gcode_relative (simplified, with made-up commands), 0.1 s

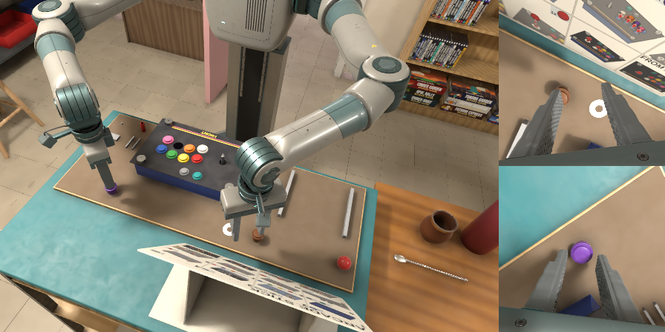R 715 -166 80, 0 0 -100, -66 -75 0, 38. L 747 245 111, 0 0 -100, 59 -81 0, 52. Base. Camera 1128 320 825, -62 -15 -77, -32 94 8

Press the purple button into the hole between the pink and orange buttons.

T1 G91 G1 X0.0 Y0.0 Z-5.4
